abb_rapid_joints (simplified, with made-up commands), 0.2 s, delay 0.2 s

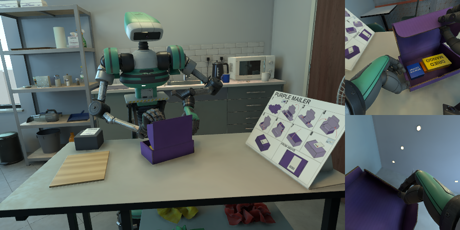R joints 26 21 -56 81 -119 -57 141, 562 -19 181, 97 25 0, 0 1 100, 0, tips 16 39 124, 20 52 125, 5 53 125, -12 51 121, -27 51 109. L joints 29 50 -49 120 22 -61 84, 466 109 77, 8 -43 -90, -97 -26 3, 28, tips 18 -25 124, 21 -66 124, 4 -69 125, -12 -70 121, -27 -72 109. Torso joints 284. Base. Camera 1509 -209 456, -94 24 -25, 26 97 -5
T_ROB_R: MoveAbsJ [26.3,20.8,-56.3,81.2,-119.2,-57.2,141.0], v10, fine, tool0;
T_ROB_R: g_MoveTo 0.0;
T_ROB_R: Set_thumb [15.5,38.6,124.1];
T_ROB_R: Set_index [19.5,52.1,125.4];
T_ROB_R: Set_middle [4.5,52.8,125.1];
T_ROB_R: Set_ring [-12.0,51.5,121.1];
T_ROB_R: Set_little [-26.8,50.6,108.7];
T_ROB_L: MoveAbsJ [29.1,50.1,-49.4,119.8,22.5,-60.6,84.5], v10, fine, tool0;
T_ROB_L: g_MoveTo 27.7;
T_ROB_L: Set_thumb [17.8,-24.9,123.8];
T_ROB_L: Set_index [21.2,-66.1,124.2];
T_ROB_L: Set_middle [3.9,-69.0,125.0];
T_ROB_L: Set_ring [-12.2,-70.3,121.2];
T_ROB_L: Set_little [-27.1,-72.4,108.9];
Set_torso [284.0];
Set_base [0.0,0.0,0.0];

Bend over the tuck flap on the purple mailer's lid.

T_ROB_R: MoveAbsJ [22.4,22.7,-51.7,90.7,-109.4,-45.5,131.0], v200, fine, tool0;
T_ROB_R: Set_thumb [15.5,38.8,123.5];
T_ROB_R: Set_index [19.5,52.1,124.4];
T_ROB_R: Set_middle [4.6,51.5,124.5];
T_ROB_R: Set_ring [-11.7,51.6,121.5];
T_ROB_R: Set_little [-25.8,51.6,108.7];
T_ROB_L: MoveAbsJ [28.8,49.1,-50.4,118.1,21.4,-60.4,84.5], v50, fine, tool0;
T_ROB_L: g_MoveTo 29.5;
T_ROB_L: Set_thumb [14.8,-24.7,123.9];
T_ROB_L: Set_index [21.2,-69.1,125.2];
T_ROB_L: Set_middle [4.0,-69.3,125.0];
T_ROB_L: Set_ring [-12.2,-70.4,121.2];
T_ROB_L: Set_little [-27.4,-72.3,108.9];
Set_torso [283.1];
Set_base [0.0,-0.1,0.0];
